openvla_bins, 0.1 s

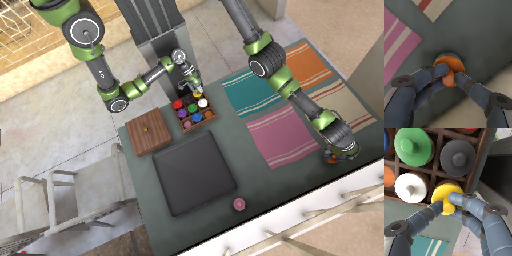R 26 -199 1186, 20 38 90, -65 -64 41, 4, tips 0 -13 145, 12 9 146, -12 8 146. L 605 121 949, 21 38 90, 87 34 -35, 9, tips 0 16 146, 12 -8 148, -12 -10 147. Base. Camera 1081, -20 -38 -90

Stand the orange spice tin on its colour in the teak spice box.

129 129 130 128 128 128 0 128 128 128 128 128 128 128 128 128 128 128 128 128 128 128 0 128 125 126 128 130 127 128 130 127 128 128 128
